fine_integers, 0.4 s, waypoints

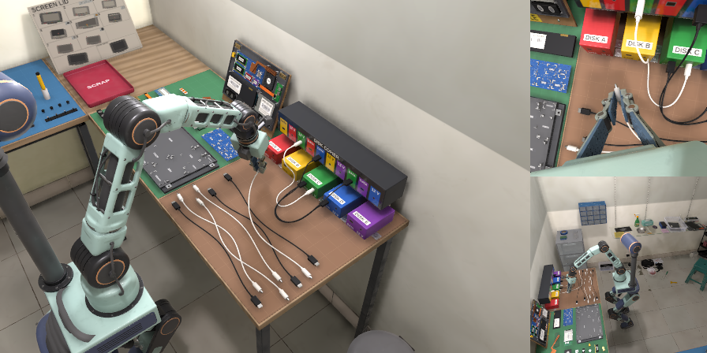R 590 125 88, 31 15 -94, 43 -90 -1, 10. Base. Camera -32 -771 1082, 42 59 -69, 80 -59 -1
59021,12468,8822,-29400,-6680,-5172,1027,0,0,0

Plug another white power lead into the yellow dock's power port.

62833,10896,7822,-30563,-2205,-5446,0,5,8,4
